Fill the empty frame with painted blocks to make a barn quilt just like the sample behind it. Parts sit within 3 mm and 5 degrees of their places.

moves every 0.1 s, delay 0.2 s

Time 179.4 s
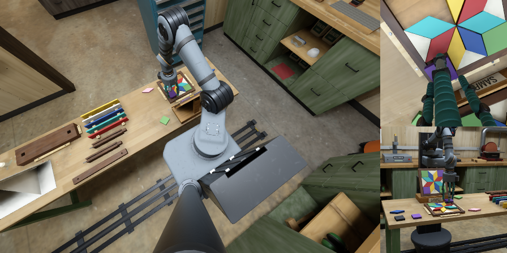C569 R465697395500600500568500573064e483573373

R499505501
R500504501
R501502502
R502501503
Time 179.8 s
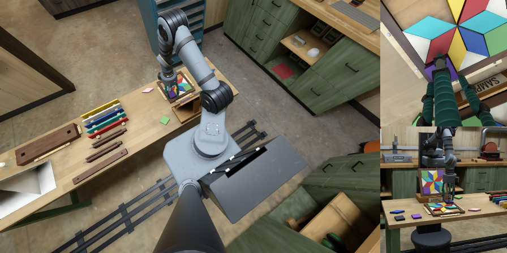C569 R465700395500600499569501572064e482575374

hold
R500502501
R500503501
R500503500
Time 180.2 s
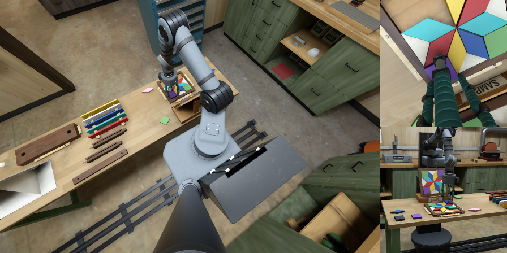C569 R466700396500600499569501572064e483575374

R500502499
hold
hold
hold
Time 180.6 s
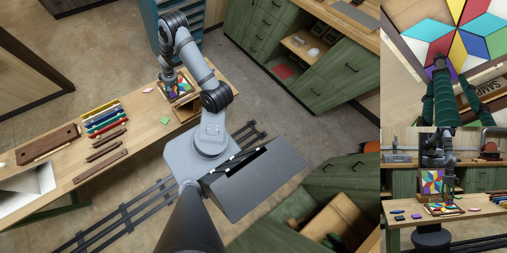C569 R466701396500600499569501572064e482576374

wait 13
R500500500500500500510
R500500500500500500508
hold
hold
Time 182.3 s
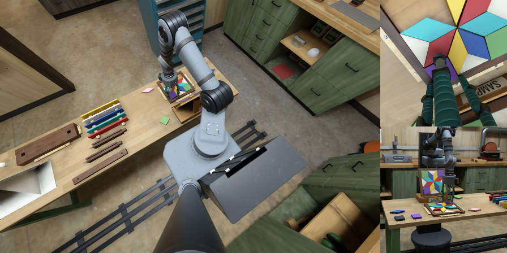C569 R466701396500600499569501572072e482576374

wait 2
R500490500
R500481500
R500485500
hold
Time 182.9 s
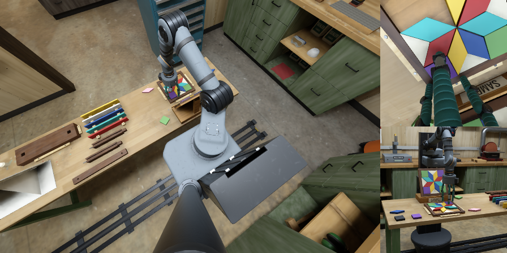C569 R466698396500600500569501572072e484573373

hold
hold
B500499500
B500492500
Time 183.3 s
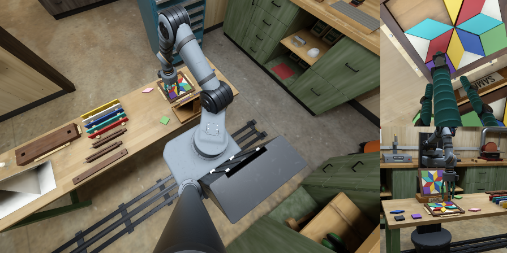C569 R466696396500600499569501572072e484572373

R500500500 B500480500
B501466500
R503500502500501500500 B501454500
B500446500
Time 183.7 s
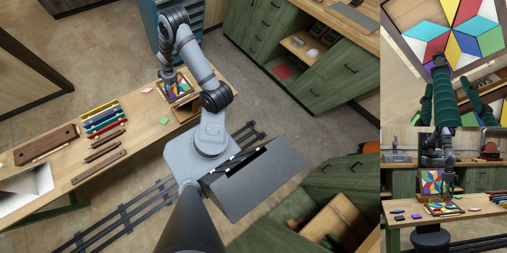C569 R466696396500600500569500573072e487572375

B501442500
B501443501
B500447501
R499500499 B500454500
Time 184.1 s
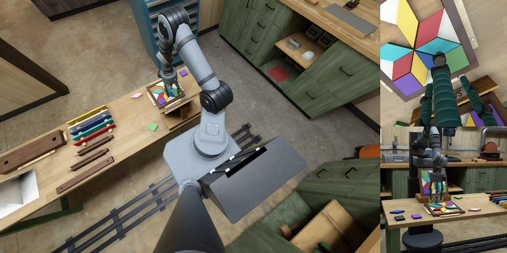C569 R466696396500600500570500572072e486572374

B501466500
B501479500
hold
hold
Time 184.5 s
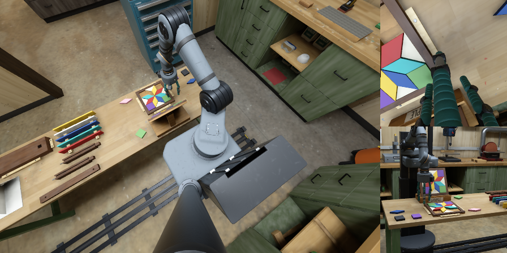C569 R465696396500600499569501572072e483572373

hold
hold
hold
hold
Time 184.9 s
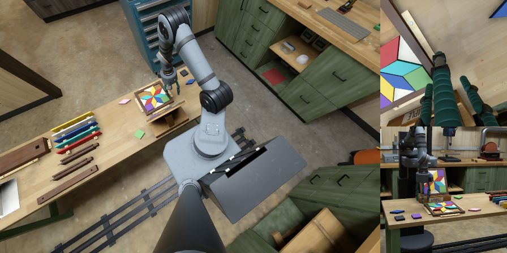C569 R466696396500600500569500572072e484572373

hold
hold
hold
R508500509500505500488
